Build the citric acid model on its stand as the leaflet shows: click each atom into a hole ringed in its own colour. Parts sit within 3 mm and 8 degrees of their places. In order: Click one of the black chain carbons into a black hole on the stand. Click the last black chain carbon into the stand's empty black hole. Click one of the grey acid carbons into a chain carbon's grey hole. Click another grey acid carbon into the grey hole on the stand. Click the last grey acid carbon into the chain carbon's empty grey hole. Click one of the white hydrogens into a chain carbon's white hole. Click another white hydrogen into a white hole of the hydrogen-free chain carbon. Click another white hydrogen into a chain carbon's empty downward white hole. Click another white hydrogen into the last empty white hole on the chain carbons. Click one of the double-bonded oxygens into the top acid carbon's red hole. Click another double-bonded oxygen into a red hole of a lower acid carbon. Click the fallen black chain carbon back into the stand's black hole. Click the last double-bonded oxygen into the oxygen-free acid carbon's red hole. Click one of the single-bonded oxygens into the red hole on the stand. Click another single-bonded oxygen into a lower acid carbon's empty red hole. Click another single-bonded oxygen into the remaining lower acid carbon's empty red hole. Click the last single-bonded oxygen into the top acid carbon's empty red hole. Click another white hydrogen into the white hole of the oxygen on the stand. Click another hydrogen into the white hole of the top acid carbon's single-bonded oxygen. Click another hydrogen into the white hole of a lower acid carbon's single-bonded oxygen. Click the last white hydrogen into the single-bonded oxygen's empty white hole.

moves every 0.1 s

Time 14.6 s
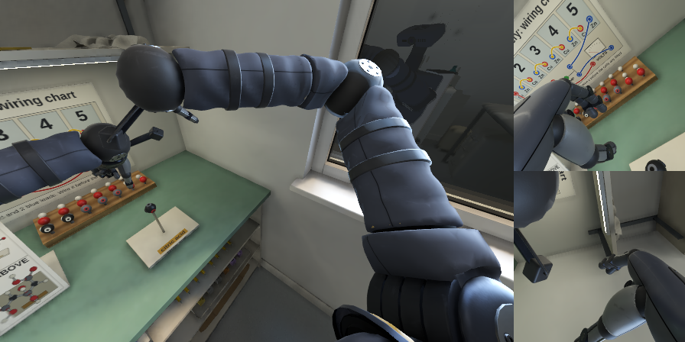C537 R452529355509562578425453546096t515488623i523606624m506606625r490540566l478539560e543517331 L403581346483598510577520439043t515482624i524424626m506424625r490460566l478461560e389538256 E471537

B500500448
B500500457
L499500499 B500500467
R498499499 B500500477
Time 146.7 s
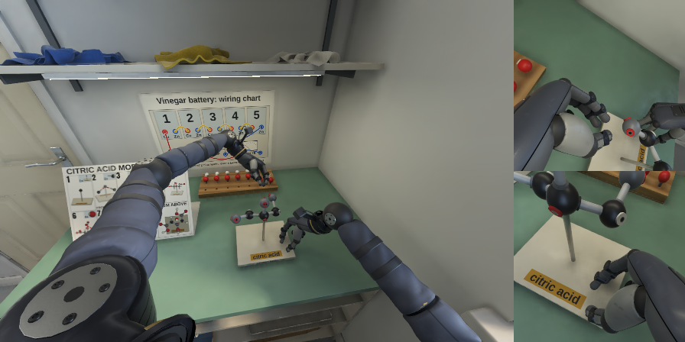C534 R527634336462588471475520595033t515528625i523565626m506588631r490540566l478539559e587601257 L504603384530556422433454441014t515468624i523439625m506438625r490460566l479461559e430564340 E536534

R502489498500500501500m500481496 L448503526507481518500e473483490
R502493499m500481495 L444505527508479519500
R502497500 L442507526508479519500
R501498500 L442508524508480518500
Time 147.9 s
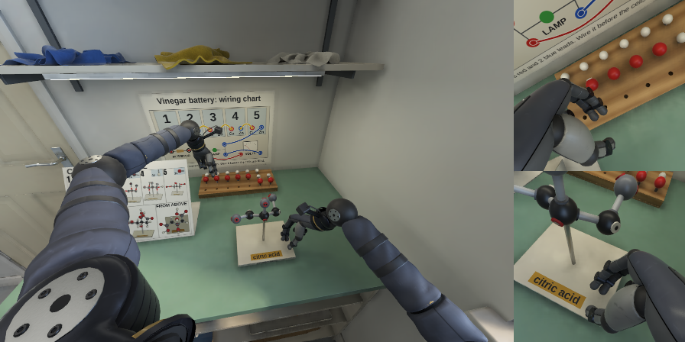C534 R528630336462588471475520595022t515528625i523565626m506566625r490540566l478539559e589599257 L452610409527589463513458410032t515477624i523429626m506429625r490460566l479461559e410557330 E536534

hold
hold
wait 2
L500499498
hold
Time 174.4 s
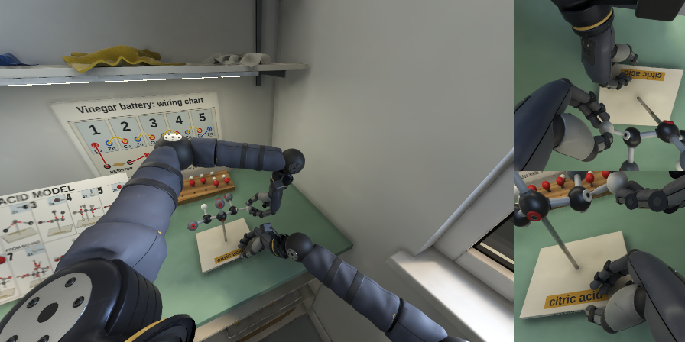C534 R489638334427567484491514599022t515529625i523565626m506565625r490540566l478539559e583602260 L496608355419553525455416529013t516469624i523440625m506442625r490457556l478458551e450550346 E536534

L496503503
L496503503
L495503503
L495503503
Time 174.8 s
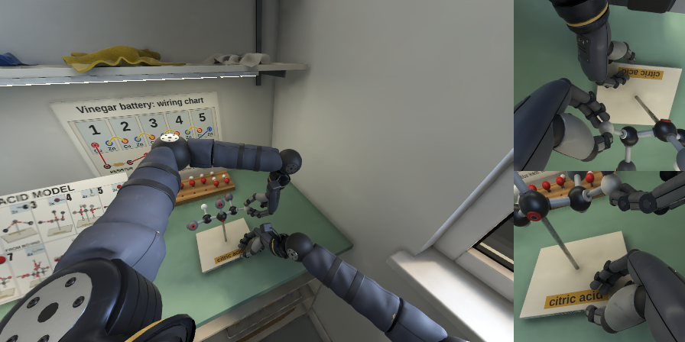C534 R489638334427567484491514599022t515529625i523565626m506565625r490540566l478539559e583602260 L495609355419553525454416529013t516469624i523440625m506442625r490457556l478458551e448551346 E536534

L496503503
Rm496517506
hold
hold
L498503503500500499500t500487496i499506498m499507497
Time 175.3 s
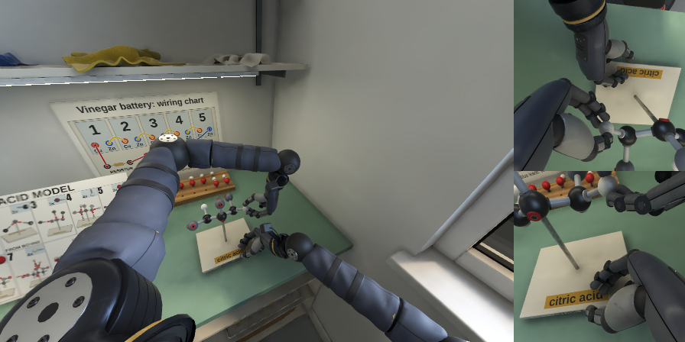C534 R489638334427567484491514599022t515529625i523565626m506565625r490540566l478539559e583602260 L494609355419553525454416529013t516469624i523440625m506442625r490457556l478458551e447551346 E536534

L495503504t500482494i499508497m499509496
L493504504
L492505504499499500500t501482494
L492505504499499500500
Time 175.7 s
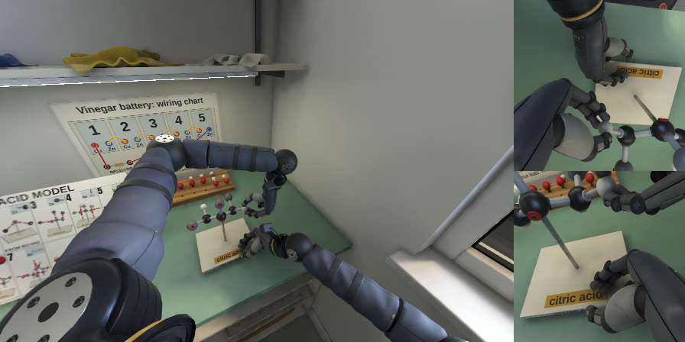C534 R489638334427567484491514599022t515529625i523565626m507566626r490540566l478539559e582602260 L492609356420554525453417529011t515468624i524441625m506442625r490457556l478458551e444551346 E536534

hold
Rm495515505
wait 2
L496504504
L499503503
L501502503
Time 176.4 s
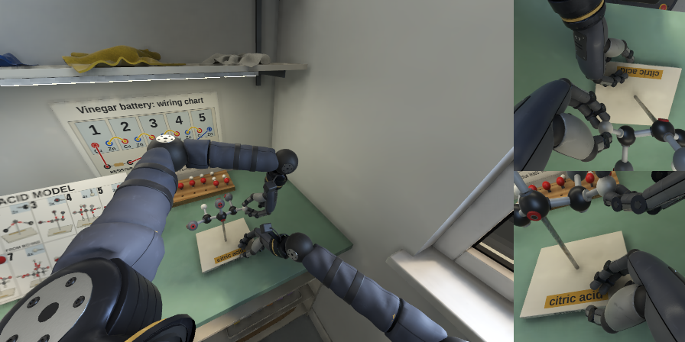C534 R489638334427567484491514599022t515529625i523565626m507566625r490540566l478539559e582602260 L493609355419554525453416529011t515468624i524441625m506442625r490457556l478458551e445551346 E536534

L503501502
Rm495515506
Lt502484495i499506498
Lt502482494i499507498m500509496
L502501502
Rm495516506 Lt501486496i499505499m500507497
L501502502t500495499i499501499m500502499
L500502502t500501500i500499500m500499500
Lt500502500i500498500m500498500
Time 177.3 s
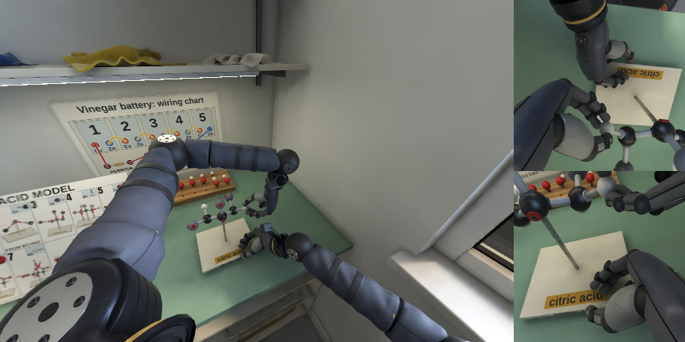C534 R489638334427567484491514599022t515529625i523565626m506565625r490540566l478539559e583602260 L494609355419554525453416529014t515470624i524441625m506442626r490457556l478458551e446551346 E536534

Lt500503500i500496500m500496500
Lt500504500i500495500m500496500
Lt500506500i500492500m500490500r500501502l501502502
Lt500503500r500502506l501503503
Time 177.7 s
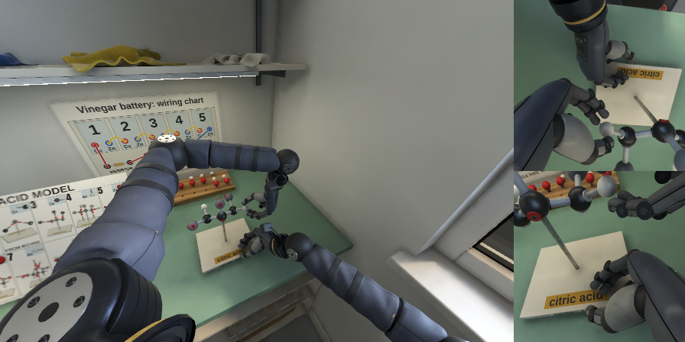C534 R489638334427567484491514599022t515529625i523565626m506565625r490540566l478539559e583602260 L494609355419554525453417529026t515475624i524434625m506434626r490458557l478460552e446551345 E536534

Lr500500505l500502505
Lr500501503
L505498501i500499501r500500502l500500502
Rm496516506 L513493499r500500502l501500502
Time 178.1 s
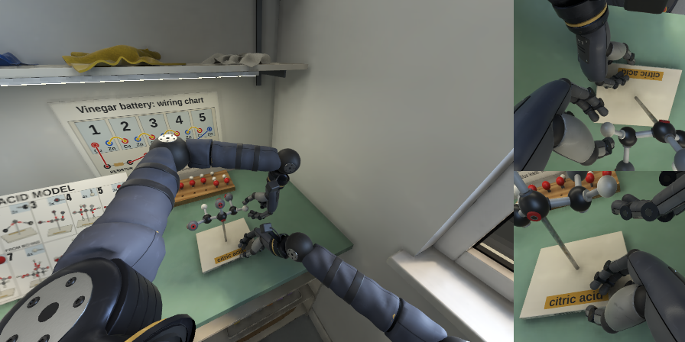C534 R489638334427567484491514599022t515529625i523565626m506565625r490540566l478539559e583602260 L495609355419554525453417529030t515476624i524431625m506430626r490459562l478461556e447551346 E536534

L515491501502497498500r500500502
L512493506504493495500t500501500i499499500m500499500r500500502l500500502
L503496516507488492500t500502500r500500502l500500502
L495498526510482490500
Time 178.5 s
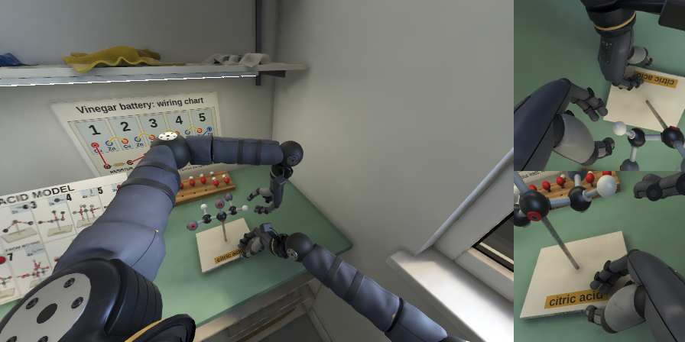C534 R489638334427567484491514599022t515529625i523565626m506566625r490540566l478539559e582602260 L499605358421559518443419515032t515477624i523430626m506430626r490459565l479461559e447550346 E536534

L485499534512477491500i500499500r500501501e477497496
L477499539513475492500r500501501e473496494
L470499540514474494500
L465500540514474495500
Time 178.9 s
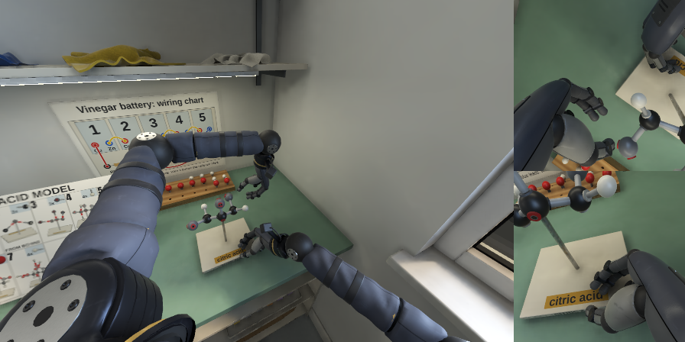C534 R489638334427567484491514599022t515529625i523565626m506566625r490540566l478539559e583602260 L488604373424565501436427475033t514477624i523429626m506429626r490460566l479461559e437549343 E536534

L462502538514474496500
L459504535513473498500
L457506532512473499500
L456507530512473499500e479502491
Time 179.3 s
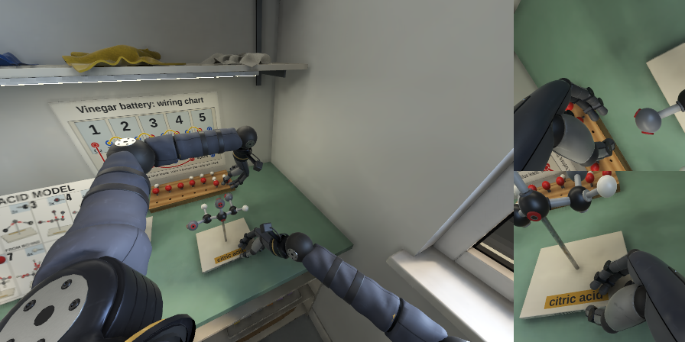C534 R489638334427567484491514599022t515529625i523565626m506565625r490540566l478539559e583602260 L470605386430569484452437439033t515477624i523429626m506429626r490460566l479461559e426551340 E536534

Rm496516506 L454509528513473499500e480502491
L454509526513473499500e480503490
L453509524513473499500
L453509524514473499500
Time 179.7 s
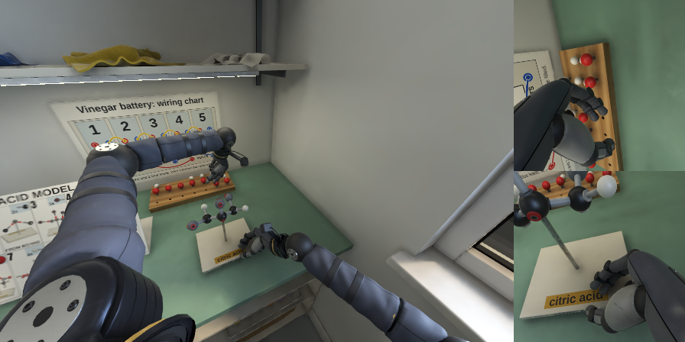C534 R489638334427567484491514599022t515529625i523565626m506565625r490540566l478539559e583602260 L453608394439574472478451416033t515477624i523429626m506429626r490460566l479461559e417552335 E536534

L452510523514474499500
L451510522514474500500
L451509521515474500500
L451509520515474499500
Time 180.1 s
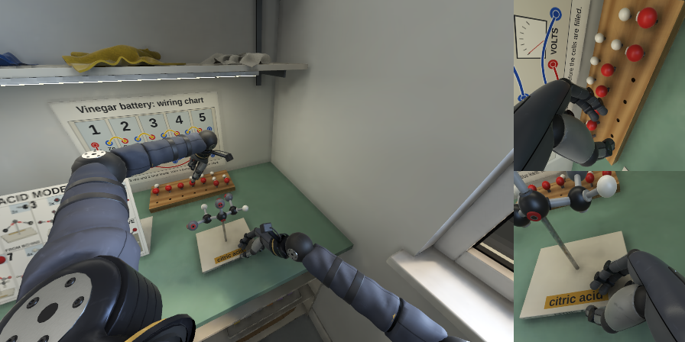C534 R489638334427567484491514599022t515529625i523565626m506565625r490540566l478539559e583602260 L430612403454583468519474405033t515477624i523429626m506429626r490460566l479461559e411555332 E536534

L451509519516475499500
L451509519517475499500
L451509518517475500500
L451509517517475500500e495502497
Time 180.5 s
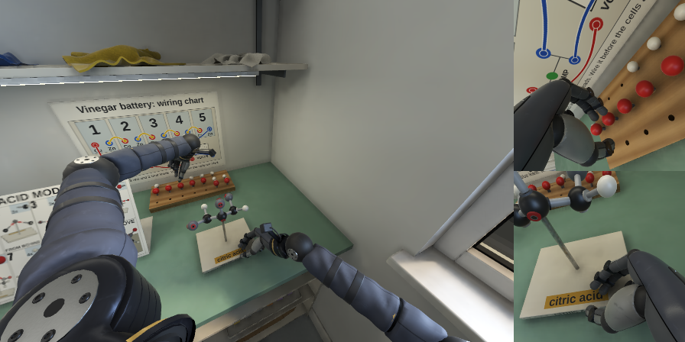C534 R489638334427567484492514599022t515529625i523565626m506565625r490540566l478539559e583602260 L411615410466590473550493414033t515477624i523429626m506429626r490460566l479461559e407557329 E536534

L452509515518476500500e496501498
Rm496517506 L452509514518476500500e499502499
L454509513518478500500e500504500
L459509512517480501500e503504502
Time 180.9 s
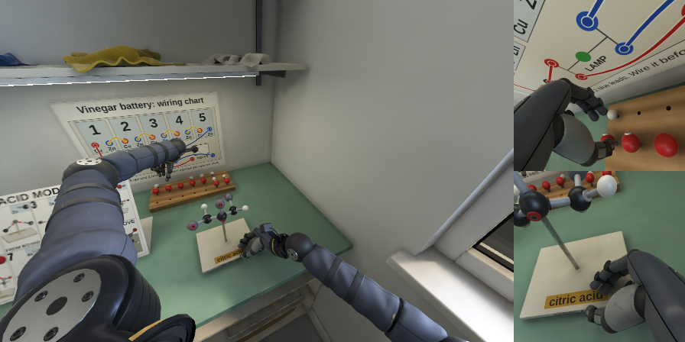C534 R489638334427567484492514599022t515529625i523565626m506565625r490540566l478539559e583602260 L388619416474596490579515441033t515477624i523429626m506429626r490460566l479461559e407558329 E536534

L466510509515482501500
L473511508513485501500
L479511506511489500500
L485510505509493500500
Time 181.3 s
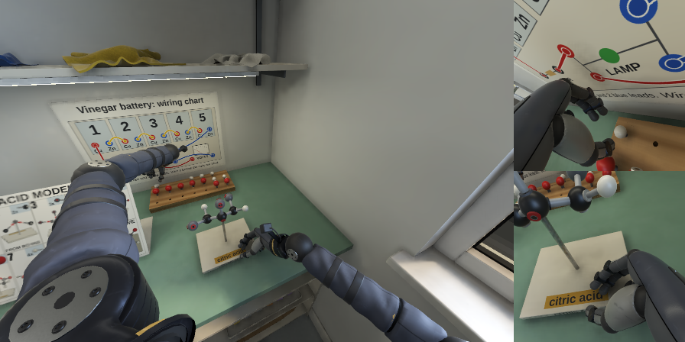C534 R489638334427567484491514599022t515529625i523565626m506565625r490540566l478539559e583602260 L377622419474597503589525462033t515477624i523429626m506429626r490460566l479461559e409560330 E536534

L492507504505496500500
hold
L501503503
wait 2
L500502502
